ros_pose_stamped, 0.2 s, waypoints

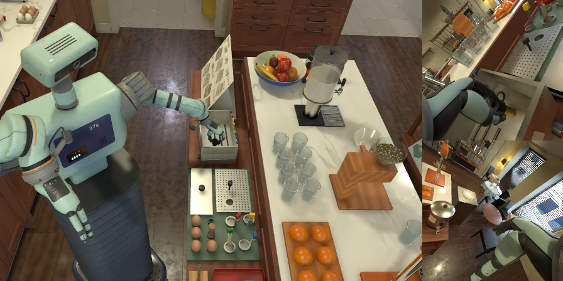R 431 -182 736, 0 0 -100, 100 0 0, 81, tips 13 -10 103, 18 89 104, 3 90 105. L 56 591 105, 0 0 -100, -84 -55 0, 22, tips 13 -20 105, 18 -56 106, 4 -54 106. Base. Camera 880 -260 1420, -47 47 -74, 66 75 5
right_pose: {position: {x: 0.4307, y: -0.1816, z: 0.7361}, orientation: {x: -0.707, y: -0.707, z: 0.000, w: 0.000}}
right_gripper: {position: 0.0806}
right_thumb: {thumb_x: 0.0126, thumb_y: -0.0103, thumb_z: 0.1033}
right_index: {index_x: 0.0178, index_y: 0.0890, index_z: 0.1043}
right_middle: {middle_x: 0.0034, middle_y: 0.0896, middle_z: 0.1053}
left_pose: {position: {x: 0.0560, y: 0.5910, z: 0.1050}, orientation: {x: -0.879, y: 0.476, z: -0.002, w: 0.000}}
left_gripper: {position: 0.0222}
left_thumb: {thumb_x: 0.0125, thumb_y: -0.0198, thumb_z: 0.1050}
left_index: {index_x: 0.0178, index_y: -0.0555, index_z: 0.1058}
left_middle: {middle_x: 0.0038, middle_y: -0.0537, middle_z: 0.1059}
base: {forward: 0.0000, left: 0.0000, turn_left: 0.000}

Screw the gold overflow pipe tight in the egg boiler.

right_pose: {position: {x: 0.4302, y: -0.1817, z: 0.7363}, orientation: {x: -0.707, y: -0.707, z: -0.001, w: 0.000}}
left_pose: {position: {x: 0.0551, y: 0.5905, z: 0.1045}, orientation: {x: -0.873, y: 0.488, z: -0.002, w: 0.000}}
left_gripper: {position: 0.0051}
left_thumb: {thumb_x: 0.0145, thumb_y: -0.0438, thumb_z: 0.0971}
left_index: {index_x: 0.0168, index_y: -0.0385, index_z: 0.1008}
left_middle: {middle_x: 0.0038, middle_y: -0.0487, middle_z: 0.1029}
base: {forward: 0.0001, left: -0.0001, turn_left: 0.000}
